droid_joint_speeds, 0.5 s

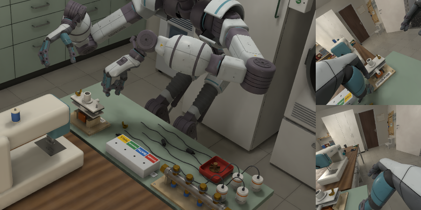R joints 73 35 -17 123 40 -85 78, 773 -149 163, 27 65 -71, 92 -39 0, 91, tips 21 2 153, 30 113 155, 6 113 155. L joints 127 55 -84 121 60 -71 58, 735 149 142, 7 -3 -100, -98 20 -8, 9, tips 21 -37 153, 24 -79 155, 8 -54 93. Torso joints 289. Base. Camera 1897 1350 1211, -64 -53 -55, -68 72 10

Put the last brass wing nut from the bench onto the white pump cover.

[0.00, 0.00, 0.00, 0.00, 0.00, 0.00, 0.00, 0.24, 0.000, 0.000, 0.000, 0.000, 0.000, 0.000, 0.000, 0.000, 0.000, -0.17, 0.14, -0.08, 0.13, -0.37, -0.25, 0.58, 0.91, 0.000, 0.000, 0.000, 0.000, 0.000, 0.000, 0.000, 0.000, 0.000, 0.001, 0.000, 0.000, 0.000]
